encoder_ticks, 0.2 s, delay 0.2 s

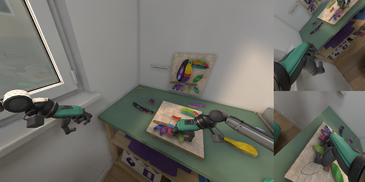R joints 47 62 -46 103 92 -62 -42, 488 -221 817, 0 0 -100, 38 92 0, 13, tips 17 27 107, 17 65 108, 6 44 65, -10 42 58, -22 41 52. L joints 76 91 -64 126 95 -55 -5, 437 270 945, -1 0 -100, -77 64 1, 17, tips 17 -25 106, 17 -69 108, 6 -43 74, -10 -40 66, -21 -39 60. Torso joints 212. Base. Camera 167 3 1288, 87 4 -48, 4 -100 -1
2586,2759,1527,3217,3098,1348,1568,13,17,27,107,17,65,108,6,44,65,-10,42,58,-22,41,52,2908,3078,1322,3479,3130,1417,1985,17,17,-25,106,17,-69,108,6,-43,74,-10,-40,66,-21,-39,60,212,0,0,2048

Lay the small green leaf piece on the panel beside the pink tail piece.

2584,2756,1525,3213,3094,1351,1566,9,17,28,105,18,62,106,6,44,65,-10,42,58,-21,41,52,2908,3077,1322,3477,3130,1417,1985,17,17,-25,106,17,-70,108,6,-43,74,-10,-40,66,-21,-39,59,212,0,0,2048
